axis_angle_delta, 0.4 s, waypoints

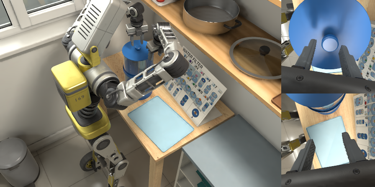R 386 -36 1171, 1 26 -97, 100 -3 0, 52. L 386 133 1146, 0 0 -100, 96 -28 0, 44. Base. Camera -286 -911 2134, 36 55 -75, 83 -56 0

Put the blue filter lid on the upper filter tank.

right position: 0.0 0.0 0.0
left position: -4.8 7.3 2.5; rotation: -0.42 0.47 -0.77 0.2
base: 0.0 0.0 0.0
